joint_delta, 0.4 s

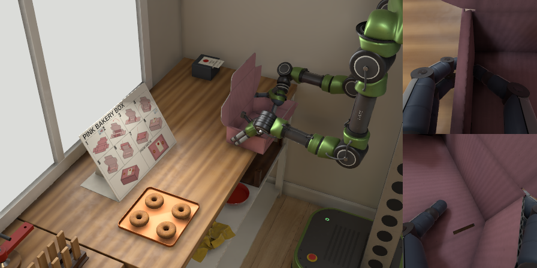R joints 10 7 79 51 -101 -15, 561 -112 33, 57 69 -45, 82 -41 41, 73, tips 0 -42 145, 12 50 146, -12 46 147. L joints -7 -6 100 37 -62 67, 565 123 28, 66 6 -74, -7 -99 -14, 3, tips 0 11 143, 12 -11 145, -12 -9 145. Torso joints 627. Base. Camera -68 1776 1414, 34 -71 -61, -90 -44 0

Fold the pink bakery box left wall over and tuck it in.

R494495498480526491504t500494501i500496500m500500500 L486479461503595422497t500480489i500517492m500516492 T498 B500500500
